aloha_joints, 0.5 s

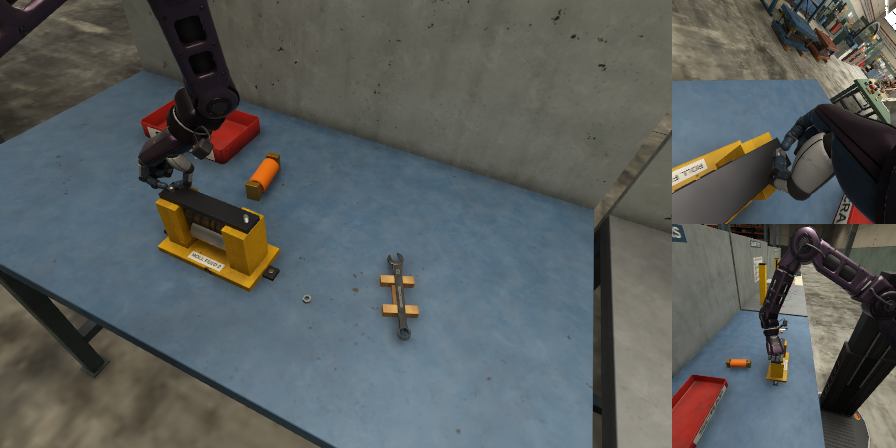R joints 12 122 -91 103 29 43 31, 159 -488 123, 1 -1 -100, 82 58 0, 3, tips 15 27 90, 16 48 91, 5 36 57, -9 34 52, -17 33 47. Torso joints 741. Base. Camera -326 -208 573, 34 -60 -72, -84 -54 5
[0.203, 2.123, -1.583, 1.800, 0.504, 0.757, 0.533, 0.04, 0.015, 0.027, 0.090, 0.016, 0.048, 0.091, 0.005, 0.036, 0.057, -0.009, 0.034, 0.052, -0.017, 0.033, 0.047, 0.741, 0.000, 0.000, 0.000]

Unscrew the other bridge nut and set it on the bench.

[-0.089, 2.025, -1.112, 1.598, -0.285, 1.129, 0.320, 0.00, 0.016, 0.033, 0.087, 0.017, 0.041, 0.088, 0.005, 0.036, 0.053, -0.008, 0.034, 0.049, -0.018, 0.033, 0.044, 0.741, 0.000, 0.000, -0.001]
